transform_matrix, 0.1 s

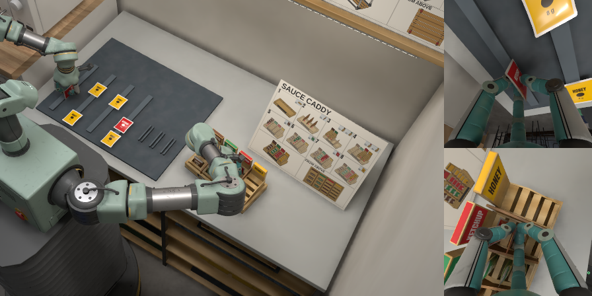R 513 -399 79, 27 -50 -82, -91 16 -39, 1, tips 0 -12 147, 6 2 147, -4 5 145. L 437 332 40, -1 17 -98, 8 -98 -17, 0, tips 0 13 145, 5 -1 145, -5 -2 145. Base. Camera -289 -754 1575, 48 26 -84, 58 -81 9
right matrix: -0.329 -0.906 0.266 0.513 -0.850 0.160 -0.502 -0.399 0.412 -0.391 -0.823 0.079; gripper: 0.001; thumb: 0.000 -0.012 0.147; index: 0.006 0.002 0.147; middle: -0.004 0.005 0.145
left matrix: 0.997 0.076 -0.009 0.437 0.076 -0.982 0.173 0.332 0.004 -0.173 -0.985 0.040; gripper: 0.000; thumb: 0.000 0.013 0.145; index: 0.005 -0.001 0.145; middle: -0.005 -0.002 0.145
base: 0.000 0.000 0.000

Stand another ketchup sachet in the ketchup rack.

right matrix: -0.330 -0.905 0.269 0.514 -0.850 0.160 -0.502 -0.399 0.411 -0.394 -0.822 0.082; gripper: 0.003; thumb: 0.000 -0.014 0.147; index: 0.008 0.003 0.147; middle: -0.006 0.006 0.145
left matrix: 0.997 0.075 -0.010 0.437 0.076 -0.982 0.174 0.332 0.003 -0.175 -0.985 0.040; gripper: 0.021; thumb: 0.000 -0.008 0.133; index: -0.021 0.013 0.123; middle: 0.021 0.012 0.123
